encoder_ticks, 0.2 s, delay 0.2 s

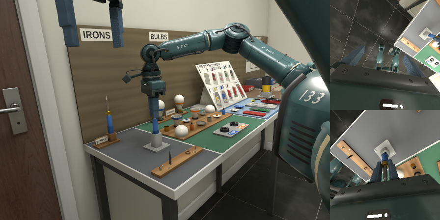R joints 129 22 -131 74 -49 81 167, 538 -171 131, 0 0 -100, 75 -66 0, 18. L joints 151 10 -139 52 -27 108 -154, 470 156 364, 0 0 -100, 0 -100 0, 110. Torso joints 247. Base. Camera 205 471 331, 40 -88 -25, -92 -40 -6
3511,2302,562,2893,1490,2965,3945,18,3761,2160,471,2644,1737,3277,292,110,247,0,0,2048

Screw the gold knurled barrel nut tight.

3511,2302,562,2895,1489,2964,3946,29,3761,2160,471,2644,1737,3277,292,110,247,0,0,2048
